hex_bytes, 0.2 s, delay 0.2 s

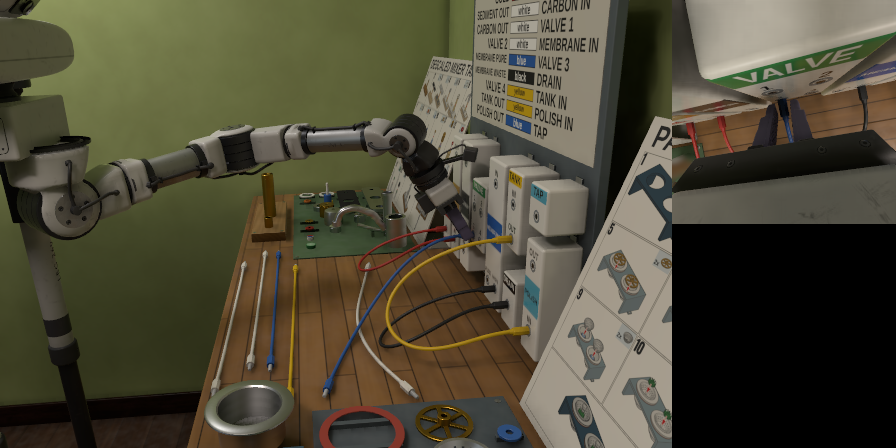R 234 367 1039, 51 86 4, 7 0 -100, 19. Base. Camera 505, -1 31 95, 100 4 0

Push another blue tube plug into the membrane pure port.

7C680F764800800800C3F800800800
